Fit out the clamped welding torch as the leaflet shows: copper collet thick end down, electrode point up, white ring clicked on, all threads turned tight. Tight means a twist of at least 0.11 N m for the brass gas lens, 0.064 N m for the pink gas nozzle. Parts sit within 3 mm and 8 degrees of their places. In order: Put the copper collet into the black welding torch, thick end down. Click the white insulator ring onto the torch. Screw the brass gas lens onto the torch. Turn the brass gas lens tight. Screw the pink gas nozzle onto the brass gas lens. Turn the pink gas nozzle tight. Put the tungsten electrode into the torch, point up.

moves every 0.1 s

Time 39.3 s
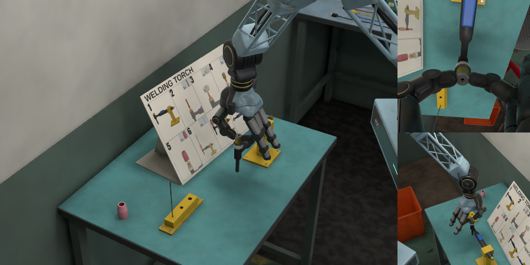C535 R529755609500600500587500451014t500478658i530603674m500516660r470600675e570600543

hold
hold
Rt500505497i500504498m500492496
R501501500t500502499i500502499m500497499
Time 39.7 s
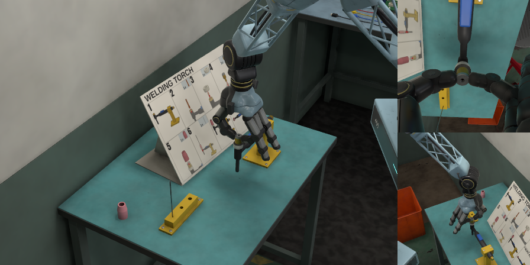C535 R529755609500600500586500449015t500478658i530603673m500516660r470600675e569600542

R501501500500497500500t500499500i500499500m500501500
R500501500500494500500i500498501
R500501500500490500500t500499500m500501500
R500500500500486500500t500499500m500501500
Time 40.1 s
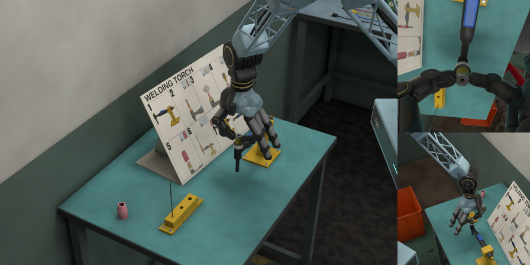C535 R529756609500600500590500456018t500476658i530603673m500517660r470600675e569600543

R501500501500477500500t500497500i500503498m500504500r500503498
R501500501500467500500t500495500i500509494m500508500r500510494
R500500501500458500500t500495500i500514490m500506500r500515491
R500499501500453500500i500514490r500515490
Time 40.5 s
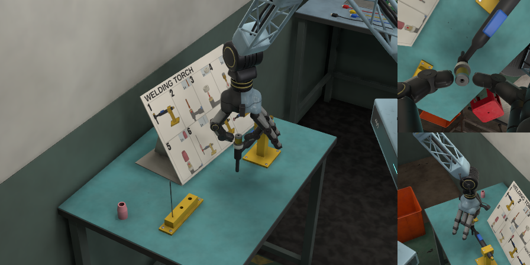C535 R530756609500600500599500511029t500472658i530613667m500524660r470611668e571596551

R500499501500451500500t500501500i500513490r500512491
R500499501500451500500i500509493r500509493
R499500500500450500500r500508493
R499500500500449500500i500502498
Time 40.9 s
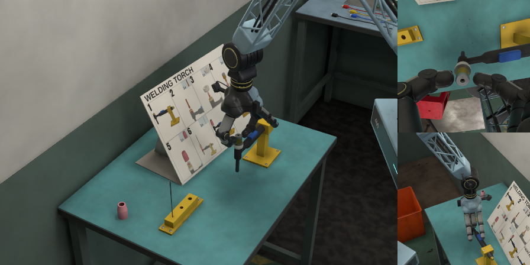C535 R529756609500600501564499577028t500473658i530623659m500524660r470622659e575591562

R500499500500449500500i500502498
R500499501500449500500
R500500500500448500500i500504497
R499500500500448500500
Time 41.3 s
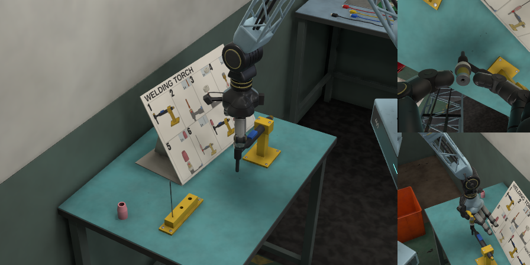C535 R529756609500600501490499600028t500473658i530623658m500524660r470624657e578588572

R500500500500449499500i500502498
R500499500500449499500
R499499500499449500500
R500500500499449500500
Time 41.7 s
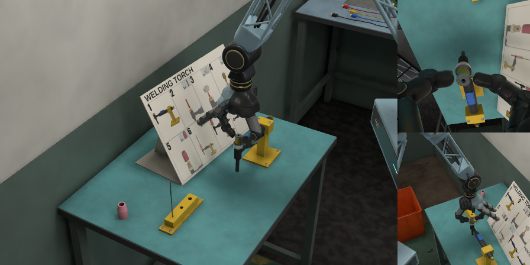C535 R529755609500600501423499564028t500473658i530625657m500524660r470624657e581586582

R500500500500448499500
R500500499500448499500
R500500500500449500500
R501500500499449500500
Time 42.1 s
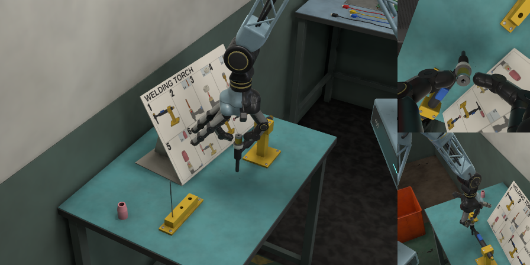C535 R529756609500600501401500490028t500473658i530625657m500524660r470624657e583586591

R500500500499449499500
R500500500500449500500
R500500500500448500500
R501500499500448500500
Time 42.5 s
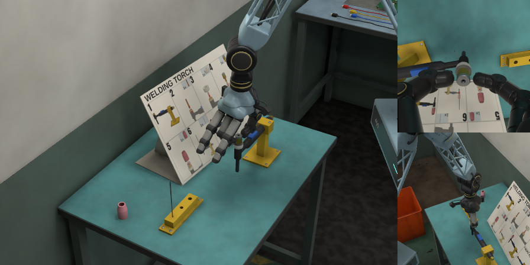C535 R529756609500600501438501422028t500473658i530625657m500524660r470624657e586586600

R500500500500449499500
R501500500500449499500
R501500500500449500500
R501500500499449500500
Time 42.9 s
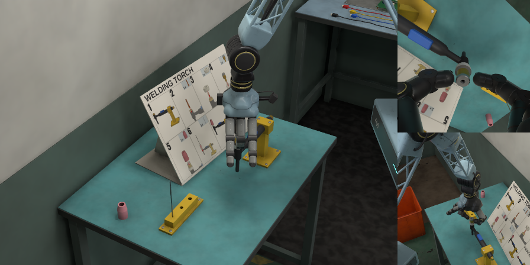C535 R529756609500600501511501401028t500473658i530625657m500524660r470624657e589587610

R500500500499449499500
R500500501500448500500
R501500500500448500500
R501500500500449500500
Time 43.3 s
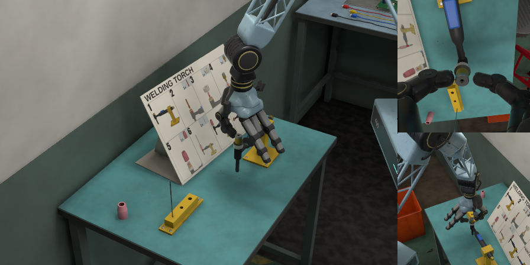C535 R530755609500600501578500438028t500473658i530625657m500524660r470624657e592589620

R500500501500455500500
R500501501500462500500
R500500500500472500500
R500500500500482500500
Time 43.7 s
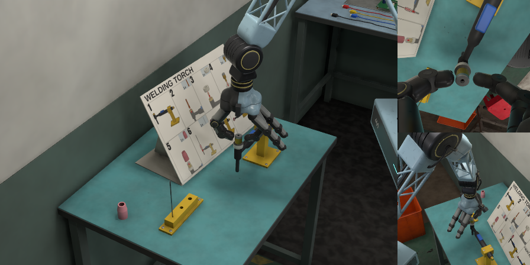C535 R529756609500600501599500485028t500473658i530625657m500524660r470624657e594592629

R500500500500491500500
hold
hold
Rt500501500m500499500
R500500500499502500500t500505500m500495500
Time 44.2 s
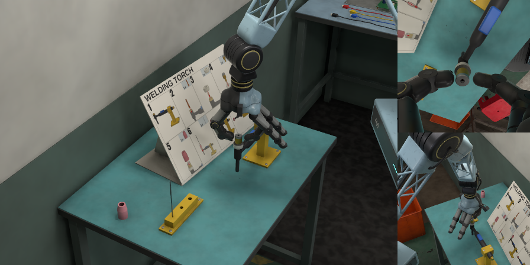C535 R529756609500600501600500490028t500473658i530625657m500524660r470624657e595593630

R500500500499503500500
R500500500500504500500t500505500m500495500
R501500500500507499500t500499500m500495500
R501500500500512499500t500499499m500498499
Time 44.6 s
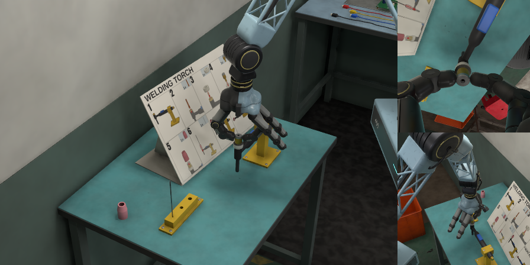C535 R529756609500600500599500485019t500477659i530625657m500519660r470624657e594593630

R501500500500521500500t500503498i500495504m500495497r500496504
R500500499500531501500t500507496i500493506m500491494r500493506
R499499499500541500500t500508496i500493506m500489494r500493506
R500499500500548500500t500509496i500492506m500489495r500492506
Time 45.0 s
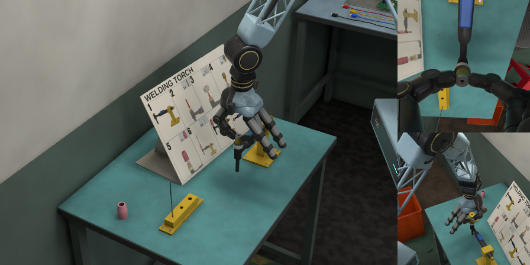C535 R529756609500600500581500442015t500478657i530619662m500516658r470619662e593590623

R500499499500552500500i500492506r500492506
R500499499500553500500i500492506r500492506
R499499500500552500500i500492505r500492505
R499499500500552500500i500492505m500489495r500492505
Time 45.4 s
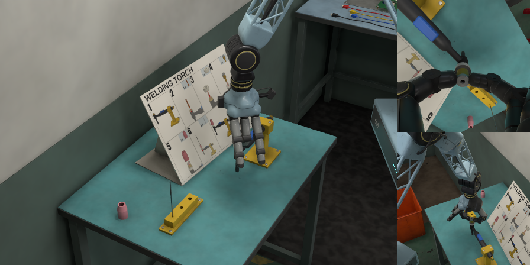C535 R529756609500600500525500403014t500478657i530611668m500516659r470611668e590588613

R500499500500552500500i500492505r500493504
R500499500500552500500i500492505r500492504
R500500501500552499500
R500500501500552499500r500494503
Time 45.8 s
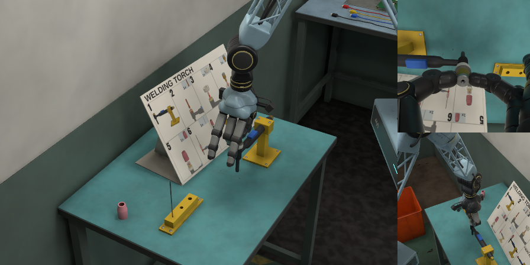C535 R529756609500600499449499414014t500479657i530601674m500516659r470602673e587586604

R500499501501552500500r500494503
R500499501501552500500
R500500501500552500500
R501500501500552500500
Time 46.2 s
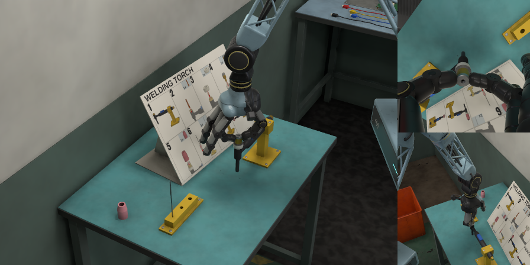C535 R529756609500600500401500486014t500479657i530599675m500517659r470595676e584586594

R501499501500552500500
R501500501500552500500
R501500501500552500500
R501499501500552499500
